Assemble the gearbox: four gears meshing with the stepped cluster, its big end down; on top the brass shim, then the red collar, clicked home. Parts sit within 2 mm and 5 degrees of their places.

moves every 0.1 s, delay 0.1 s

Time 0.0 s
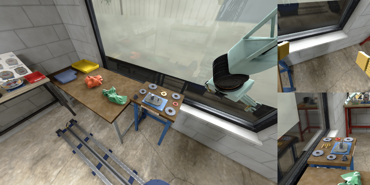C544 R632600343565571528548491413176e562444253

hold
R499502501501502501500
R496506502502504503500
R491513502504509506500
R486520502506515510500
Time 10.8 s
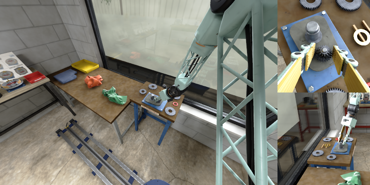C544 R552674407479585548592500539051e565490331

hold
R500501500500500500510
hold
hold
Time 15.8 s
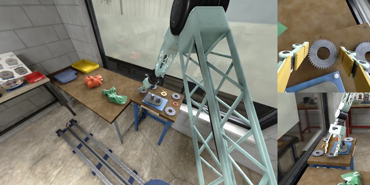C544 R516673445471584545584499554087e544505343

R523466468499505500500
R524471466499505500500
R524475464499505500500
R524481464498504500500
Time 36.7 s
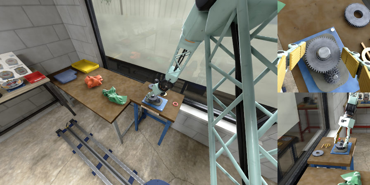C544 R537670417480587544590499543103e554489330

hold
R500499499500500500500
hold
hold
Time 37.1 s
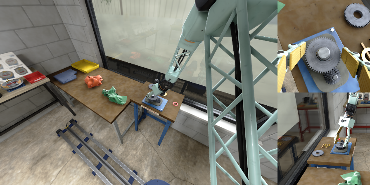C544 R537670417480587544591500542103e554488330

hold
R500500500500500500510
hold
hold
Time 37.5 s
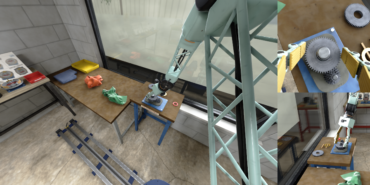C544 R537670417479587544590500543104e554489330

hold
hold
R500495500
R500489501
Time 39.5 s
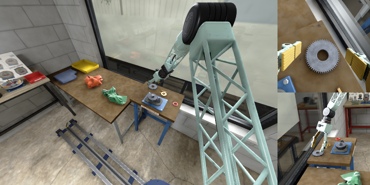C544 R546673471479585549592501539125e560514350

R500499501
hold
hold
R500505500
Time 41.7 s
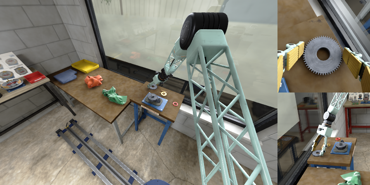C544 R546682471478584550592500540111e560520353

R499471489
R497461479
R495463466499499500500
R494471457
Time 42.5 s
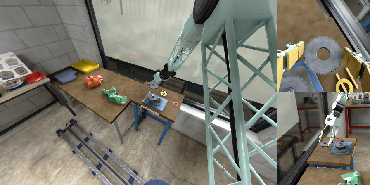C544 R543660448478583551591499541111e558494335

R491494450
R491496453498498500500
R492500459
R493504466
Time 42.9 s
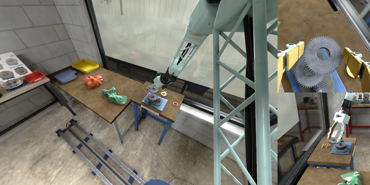C544 R539656426478583551591499542111e556483324

R495506476
R497507485
R498505492
R499503496
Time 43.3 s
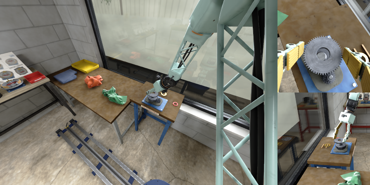C544 R538659417477584550591499542111e556482324

hold
hold
hold
hold
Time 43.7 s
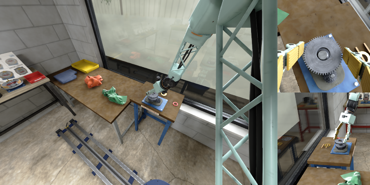C544 R538660416477584549590500543111e556482324

R500501500
R500503500500501500500
R500506500
R500508499500501500500
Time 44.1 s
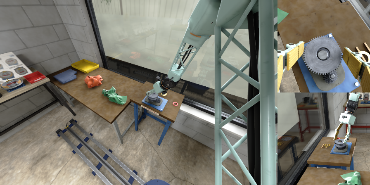C544 R538662417477584549591500542111e556484325

R500509499
R500510499
R500508499
R500507500
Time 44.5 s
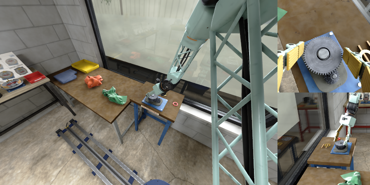C544 R537666416477584549591500541111e555486328

R500504500
R500503499
hold
hold
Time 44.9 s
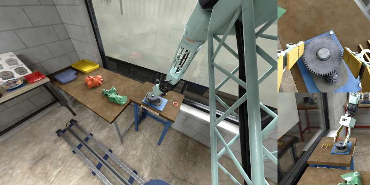C544 R537667417478584550591500542111e555487329

R500499500
hold
R500499500500500500500
hold
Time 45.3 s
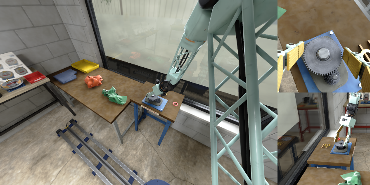C544 R537667417478584549591500541111e555487329

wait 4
R500498499500500500511
R500500500
hold
hold
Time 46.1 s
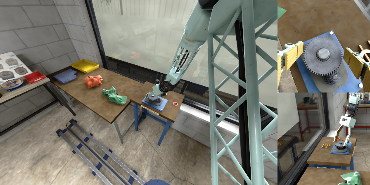C544 R537667417478584550591500542122e555487329

hold
R500496499
R501490499500500500485
R507481504499502500500
R518474512499505500460
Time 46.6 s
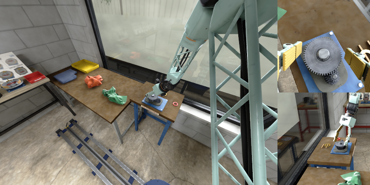C544 R537665417478584550591500541122e555486328

R530478519499508500462
R539491524499510500467
R543505527499511499500
R543511528500512499500
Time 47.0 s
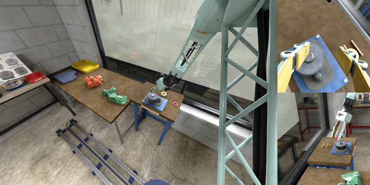C544 R549657424483585550595501531075e560483324

R541514527501511499500
R539518526501509499500
R531519522501506499500
R522517517501504499500
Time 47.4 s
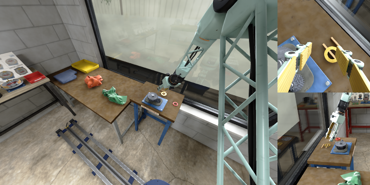C544 R567664435490585551599501517070e568491331

R513513511
R507507506
hold
R500500501
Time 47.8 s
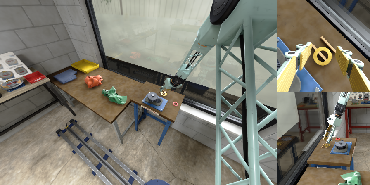C544 R574671439492585552599501514070e571497336

hold
R500500501
hold
R500504500
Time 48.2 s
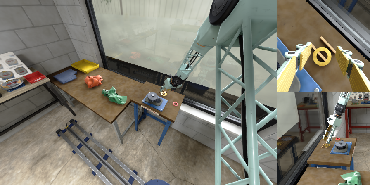C544 R574671439493585552599500513070e571497336

R500510500
R500516500
R500518500
R500515500
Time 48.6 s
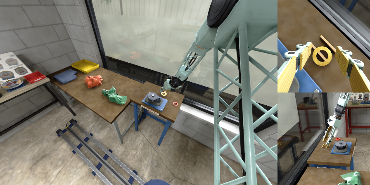C544 R574676439493585552599500513070e572501340

R500509500
R500503500
hold
hold
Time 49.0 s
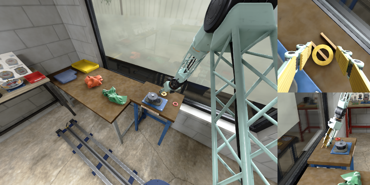C544 R574679439493585552599500513070e572503341

R500500500500499500484
hold
hold
hold
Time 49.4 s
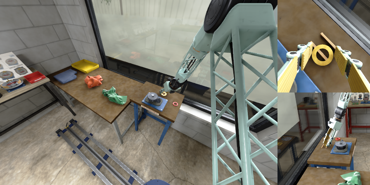C544 R574680439492585552599500514061e572503341

hold
hold
R500493500
R498484499
R490473493499497500500
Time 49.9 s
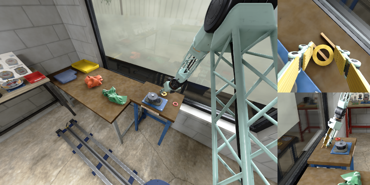C544 R574679439492585552599500514060e572502340

R481466488499493499500
R472467482499490500500
R464472477499488501500
R460478476499487501500
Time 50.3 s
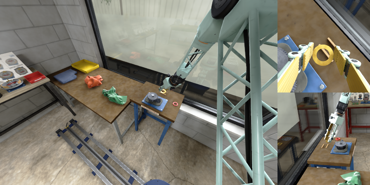C544 R564663434488585551597499525060e567489330

R459482474499487501500
R460487475499488501500
R461492475499490501500
R467499479499493501500
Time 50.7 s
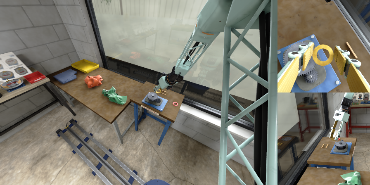C544 R548655424480585548591498541060e560481322

R473506483499496502500
R483511489
R491511494
R496509497
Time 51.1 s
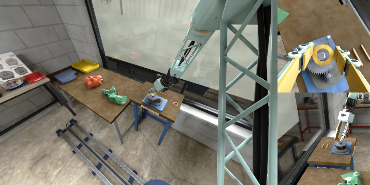C544 R538658417477585547589499545060e556481323

R499505499
R500502499
hold
hold
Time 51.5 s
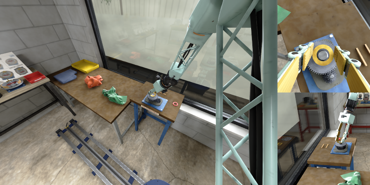C544 R537660417476585547589500545060e556482324

hold
R500501500
R500502500
R500504500
R500505500
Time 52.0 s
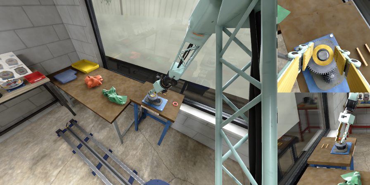C544 R537660417476585547589500545060e556483324

R500506500
R500506500
R500506500
R500505500
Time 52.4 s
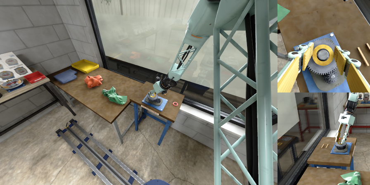C544 R537663417476585547589500545060e556484326

R500503500
hold
hold
R500501500500500500511
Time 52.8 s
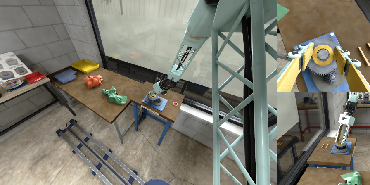C544 R537664417476585547589500545060e556485327

hold
hold
R500500500
R500499500
R500493500
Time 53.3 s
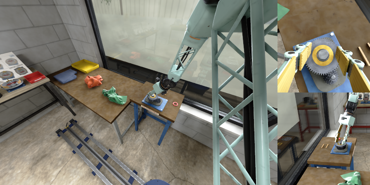C544 R537664417476585547589500545071e556485327

R503487499
R514482496500502499500
R527482493500504500496
R537488490499506500500
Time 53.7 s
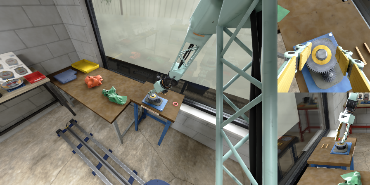C544 R540659416477585547590499544071e557482323

R544498490499507500494
R545504489499508500500
R546507489499509499500
R545508489499510499500
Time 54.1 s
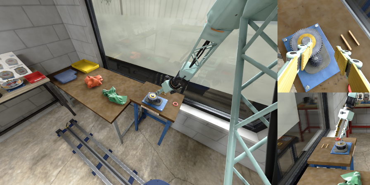C544 R558657412481585548594501535065e567479319

R544511489499510499500
R544512489499509498500
R543513490499508498500
R541514490499506499500
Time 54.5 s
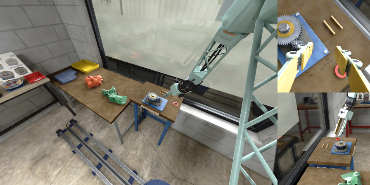C544 R577661407488586550598501522065e577480319

R538516491499505499500
R530516493
R520513495
R511509498
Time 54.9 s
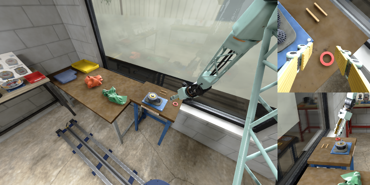C544 R593668403491586550599501516065e587485321

R504506500
hold
hold
R500500500
